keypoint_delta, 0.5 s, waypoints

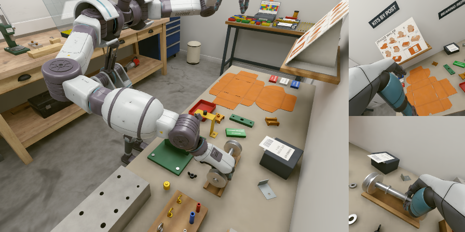R 166 614 425, 11 98 17, 87 -1 -49, 0, tips 24 58 150, 32 72 154, 9 58 152. L 293 194 1153, 0 100 0, -91 0 42, 119, tips 22 14 152, 30 -130 154, 6 -130 154. Base. Camera 656, 0 63 78, 100 0 0

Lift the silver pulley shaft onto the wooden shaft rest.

R497511496507497508507497507t500528485i498480492m499497499 L499500501 B500500500
